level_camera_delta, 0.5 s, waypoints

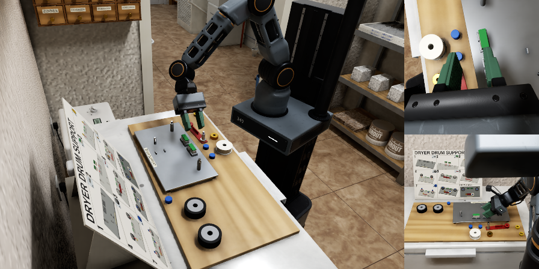R 7 562 840, 26 67 -70, -93 -3 -38, 36. Camera 657, 3 58 81, 100 -6 0

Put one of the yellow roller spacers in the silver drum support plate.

R508516691507539498501
